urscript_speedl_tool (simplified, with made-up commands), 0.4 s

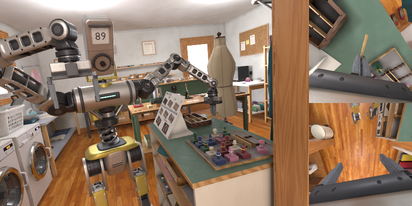R -251 61 560, 0 100 0, 90 0 43, 110. L 361 331 1188, -3 100 -4, 71 -1 -70, 3. Base. Camera 447, -2 17 98, 99 12 0

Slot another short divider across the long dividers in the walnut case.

right: speedl(in_tool([0.000, 0.000, 0.000, 0.00, 0.00, 0.00]), a=5)
right: rq_move(0)
left: speedl(in_tool([0.066, -0.159, 0.000, 0.03, -0.03, 0.72]), a=5)
left: rq_move(255)
set_base([0.000, 0.000, 0.000])
